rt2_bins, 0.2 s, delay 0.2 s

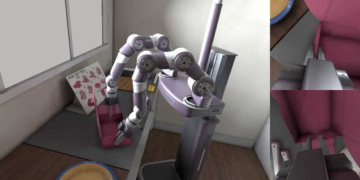R 460 -106 875, 0 3 -100, 100 2 0, 27. L 457 126 837, 57 3 -82, 3 -100 -2, 15. Base. Camera 570 875 1529, -23 -87 -44, -97 23 7

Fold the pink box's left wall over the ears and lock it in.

0 128 128 128 128 128 128 179 128 129 122 128 128 128 177 128 128 128
